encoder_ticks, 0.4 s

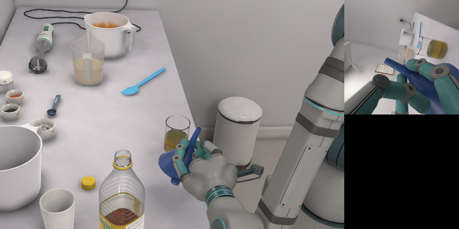R joints -35 -1 36 128 -61 98 2, 355 -104 157, 9 -100 0, 29 3 -96, 29, tips 0 33 120, 17 11 182, -17 10 182. Camera 572 697 776, -16 -82 -55, -99 14 8
1649,2038,2456,3500,1350,3168,2067,29,0,33,120,17,11,182,-17,10,182

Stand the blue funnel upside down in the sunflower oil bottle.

1641,1989,2456,3510,1330,3188,2222,14,0,33,121,11,10,180,-11,9,180
